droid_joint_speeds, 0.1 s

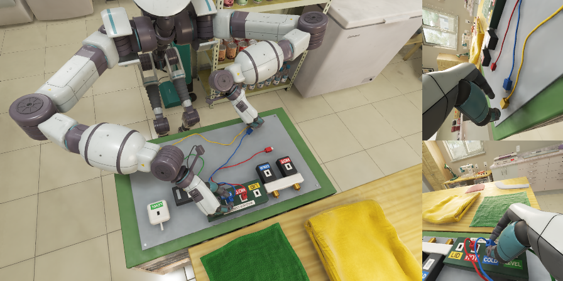R joints 131 42 -95 96 72 -38 86, 894 -13 82, 5 68 -73, 99 -10 -3, 4, tips 21 41 153, 24 76 155, 9 56 81. L joints 144 48 -107 136 55 -115 70, 602 262 55, -6 68 -73, -100 -9 0, 13, tips 22 -34 153, 23 -82 155, 8 -54 93. Torso joints 288. Base. Camera 1080 -190 840, -48 24 -85, 37 93 5

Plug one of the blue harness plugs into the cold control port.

[-0.05, 0.01, 0.05, -0.03, 0.12, 0.04, 0.11, 1.00, 0.000, 0.000, 0.000, 0.000, 0.000, 0.000, 0.000, 0.000, 0.000, 0.03, -0.03, -0.09, 0.03, -0.01, 0.06, 0.05, 0.89, 0.000, 0.000, 0.000, 0.000, 0.000, 0.000, 0.000, 0.000, 0.000, -0.003, 0.000, 0.000, 0.00]
